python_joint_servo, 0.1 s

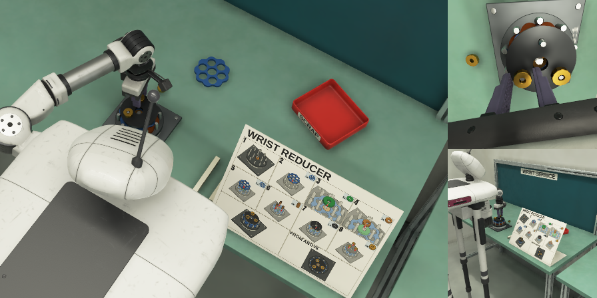R joints -98 105 83 121 73 89 -123, 568 237 102, 0 0 -100, -99 -17 0, 31. Torso joints 595. Base. Camera -302 -385 1791, 44 18 -88, 50 -86 7
arm.servo_j([-1.716, 1.838, 1.441, 2.105, 1.271, 1.545, -2.144])
arm.gripper.move(0.031)
torso.move(0.595)
base.move(0.000, 0.000, 0.000)

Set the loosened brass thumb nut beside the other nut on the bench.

arm.servo_j([-1.708, 1.778, 1.406, 2.108, 1.309, 1.605, -1.652])
